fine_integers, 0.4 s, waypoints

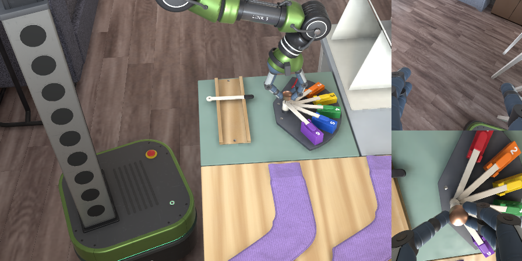R 475 -353 856, 8 -3 -100, 94 -32 8, 17, tips 0 -17 144, 12 17 146, -12 18 146. L 311 420 991, 69 13 -71, 18 -98 0, 126, tips 0 75 145, 12 -74 147, -12 -74 147. Base. Camera -58 -1256 1780, 20 67 -71, 93 -35 -7
47493,-35299,85584,24989,17866,756,1718,0,-1684,14356,1151,1720,14627,-1151,1768,14600,31138,42015,99063,-28319,-2533,-11649,12610,0,7518,14543,1152,-7409,14653,-1152,-7410,14652,0,0,0

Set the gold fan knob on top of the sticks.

47485,-35364,85654,13312,28022,1049,274,0,725,13251,1151,-563,13631,-1152,-524,13604,31132,42018,99064,-28324,-2535,-11650,12610,0,7519,14542,1151,-7410,14652,-1151,-7410,14652,-10,-4,1
